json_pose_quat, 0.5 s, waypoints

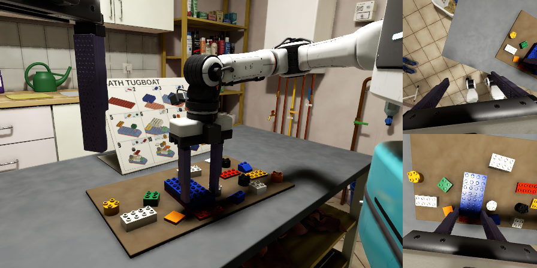R 396 -245 46, 0 -1 -100, -60 -80 1, 65. L 429 99 234, 0 0 -100, 0 -100 0, 128. Base. Camera 236 251 318, 30 -92 -26, -95 -32 3
{"right": {"position": [0.396, -0.245, 0.046], "rotation": [0.003, 0.948, -0.318, 0.001], "gripper": 0.065}, "left": {"position": [0.429, 0.099, 0.234], "rotation": [0.000, 1.000, 0.001, 0.000], "gripper": 0.128}, "base": [0.000, 0.000, 0.000]}

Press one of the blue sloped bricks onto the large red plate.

{"right": {"position": [0.396, -0.246, 0.053], "rotation": [0.003, 0.949, -0.317, 0.000], "gripper": 0.066}}
